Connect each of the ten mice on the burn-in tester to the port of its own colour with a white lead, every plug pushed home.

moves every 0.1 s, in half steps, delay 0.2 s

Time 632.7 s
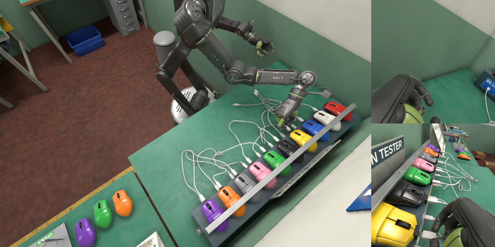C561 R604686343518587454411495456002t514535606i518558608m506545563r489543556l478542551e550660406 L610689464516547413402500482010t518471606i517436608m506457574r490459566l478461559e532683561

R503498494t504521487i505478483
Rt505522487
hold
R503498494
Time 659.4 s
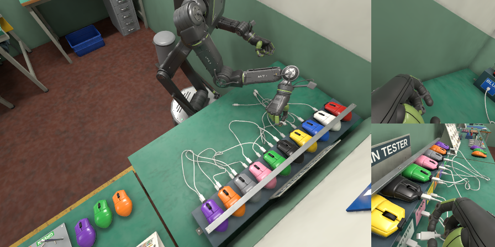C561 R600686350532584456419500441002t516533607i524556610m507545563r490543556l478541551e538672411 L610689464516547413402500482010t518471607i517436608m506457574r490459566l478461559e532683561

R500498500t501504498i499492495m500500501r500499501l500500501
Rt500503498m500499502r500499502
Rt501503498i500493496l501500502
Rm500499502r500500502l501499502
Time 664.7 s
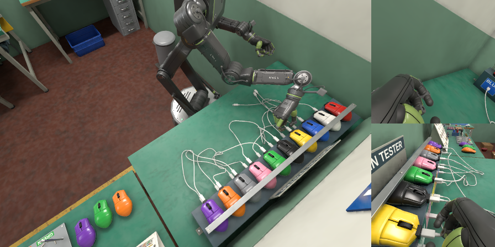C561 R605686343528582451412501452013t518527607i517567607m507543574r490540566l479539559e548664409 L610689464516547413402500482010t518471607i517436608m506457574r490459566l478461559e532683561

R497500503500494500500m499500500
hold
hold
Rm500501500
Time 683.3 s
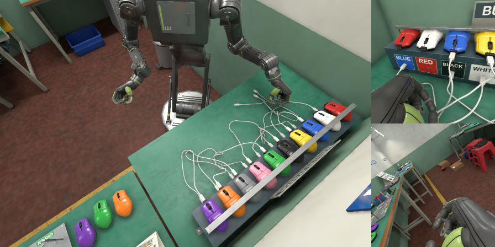C561 R409686383501534406400500499009t518529606i518564607m506543574r490540566l478539560e406679498 L606694380484586451405500531000t517461606i519449608m507456569r490459561l478460555e567680481

hold
hold
hold
hold
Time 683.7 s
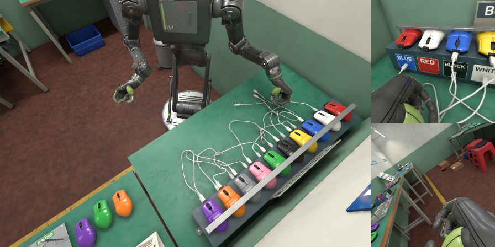C561 R409686383501534406400500499009t518529606i518564607m506543574r490540566l478539560e407679498 L606694380484586451405500531000t517461606i519449608m507456569r490459561l478460555e567680481

hold
Lt500499499i500500499
Lt500503500i500495500m499500502r500500502l501500501
Lt500509501i499489500r500502503l500500503
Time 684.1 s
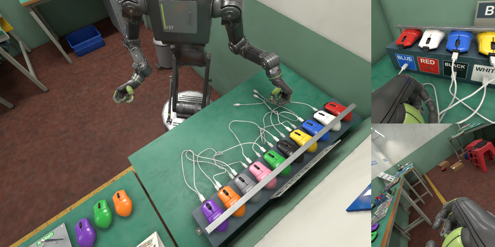C561 R410686383501534406400500499009t518529606i518564607m506543574r490540566l478539560e406679498 L607694381484585451405500531000t517461606i519449608m507456569r490459561l478460555e567680481

Lt500511502i498486501m500499503r500501505
Lm500500502r500501503
Lt500504499m500500502r500500502l500500502
Li500499500m500500502
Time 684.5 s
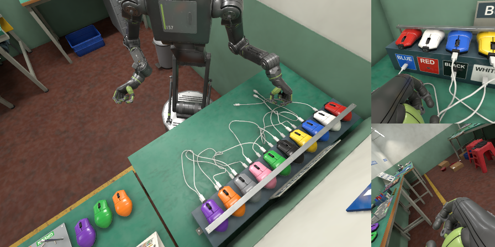C561 R409686383501534406400500499009t518529606i518564607m506543574r490540566l478539560e407679498 L607694381484586451405500531008t517470607i518437608m506456571r490460565l478460558e567680481

Lt500500499m500500502l501500501
L497498500500506500500l501501501
L496498507500520500500
L494498516500536500500t500499500i500501500
L491498522500550500500
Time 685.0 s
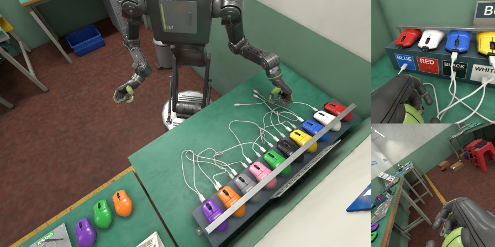C561 R409686383501534406400500499009t518529606i518564607m506543574r490540566l478539560e407679498 L606694381483585451405500532012t517472606i518434608m506456574r490460566l478460559e568680481

L489500525500560500500
L490500526500564500500
L489498525500566500500e574420531
L487498523503566500500e564432512
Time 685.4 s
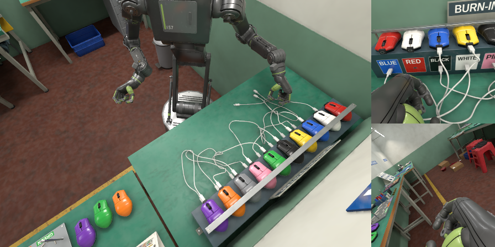C561 R410686383501534406400500499009t518529606i518564607m506543574r490540566l478539560e407679498 L604694385467586460423500564011t517471606i518435608m506456574r490460566l479461560e580668493

L487498523503564500500e545460495
L486498522500564500500e524492479
L483498522499566501500e522500469
L483498522500566500500
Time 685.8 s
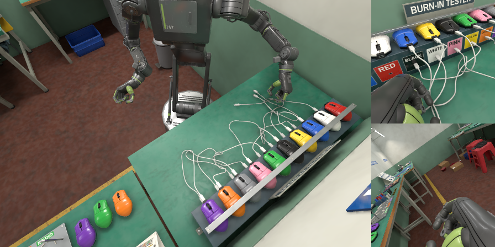C561 R410686383501534406400500499009t518529606i518564607m506543574r490540566l478539560e406679498 L601694391454586479457499590010t517471606i518435608m506456574r490460566l479461560e593654496

L481500524500566500500
L481500524501566501500
L483500522500566500500
L481502524501566499500
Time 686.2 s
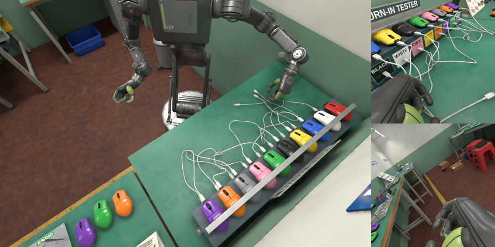C561 R410686383501534406400500499009t518529606i518564607m506543574r490540566l478539560e406679498 L597694398450586506512500599010t517471606i518435608m506456574r490460566l479461560e599653489

L483512522501560499500
L487534518500548500500
L491548513500532500500
L495544506
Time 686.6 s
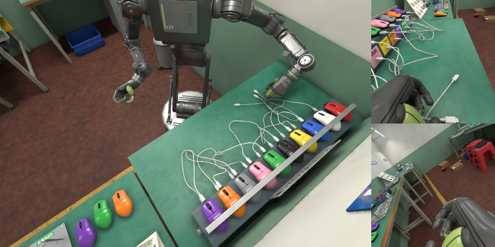C561 R410686383501534406400500499009t518529606i518564607m506543574r490540566l478539560e406679498 L595696405459587528557500582010t517471606i518435608m506456574r490460566l479461560e606649479

L497530500
L499514499500500500500
hold
hold
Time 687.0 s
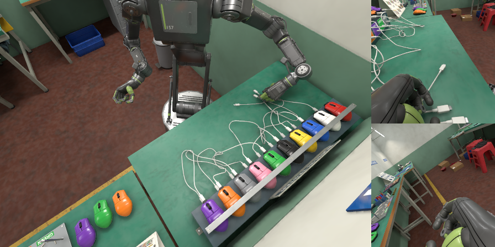C561 R410686383501534406400500499009t518529606i518564607m506543574r490540566l478539560e406679498 L594705407463587534568500573010t517471606i518435608m506456574r490460566l479461560e606651475

hold
Le487518499
Le466548496
L496498499e453566487
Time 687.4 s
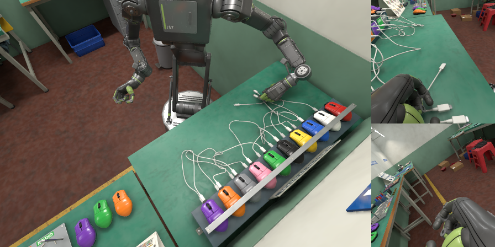C561 R410686383501534406400500499009t518529606i518564607m506543574r490540566l478539560e406679498 L594706406463587534568500573010t517471606i518435608m506456574r490460566l479461560e606651475

Le446566479
Le446562470
Le447556463
Le448550459
